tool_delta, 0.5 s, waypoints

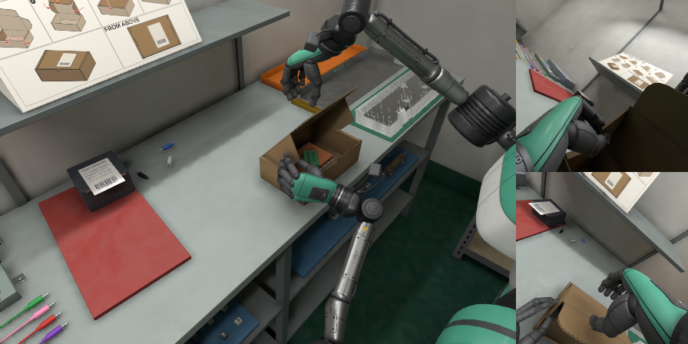R 86 421 713, 4 100 -5, -73 6 68, 44, tips 15 18 124, 21 76 125, 4 76 125, -12 76 122, -27 79 109. L 55 550 653, -45 -4 89, 85 29 44, 0, tips 16 -36 124, 19 -50 125, 5 -48 123, -12 -52 120, -27 -59 109. Base. Camera 1470, -2 67 74, 100 3 0

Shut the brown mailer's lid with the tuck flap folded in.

R500497508501499499501t500500500i500501501r500500500l500500500 L497500501500499500500t493482493i501516493m499500500r501500500l500500500 B500500500
